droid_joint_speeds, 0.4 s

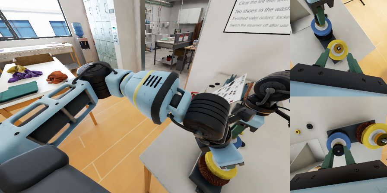R joints 137 36 -109 92 -75 82 163, 549 -201 984, 2 -1 -100, -94 35 -2, 30. L joints 124 11 -90 112 -104 61 41, 414 -128 1005, 23 -51 -83, -91 -42 0, 54. Torso joints 405. Base. Camera 194 35 1325, 73 32 -60, 40 -92 0

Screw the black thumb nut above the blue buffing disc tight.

[-0.01, 0.00, 0.00, -0.01, 0.01, 0.00, 0.01, 0.59, 0.00, 0.00, 0.00, 0.00, 0.00, 0.00, 0.00, 0.51, 0.000, 0.000, 0.000, 0.000]
